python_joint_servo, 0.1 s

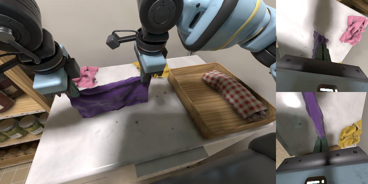R joints 132 33 -79 113 91 -99 -10, 480 -114 147, 23 1 -97, 97 0 23, 2. L joints 147 31 -97 113 -81 85 -9, 477 102 144, 23 0 -97, 97 1 23, 2. Torso joints 342. Base. Camera 211 -21 391, 65 -18 -74, -26 -96 0
right.servo_j([2.296, 0.577, -1.376, 1.975, 1.594, -1.731, -0.175])
right.gripper.move(0.002)
left.servo_j([2.563, 0.547, -1.693, 1.975, -1.414, 1.492, -0.149])
left.gripper.move(0.002)
torso.move(0.342)
base.move(0.000, 0.000, 0.000)

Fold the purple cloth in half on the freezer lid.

right.servo_j([2.304, 0.585, -1.392, 1.994, 1.482, -1.696, -0.169])
right.gripper.move(0.000)
left.servo_j([2.587, 0.546, -1.725, 1.993, -1.522, 1.449, -0.133])
left.gripper.move(0.000)
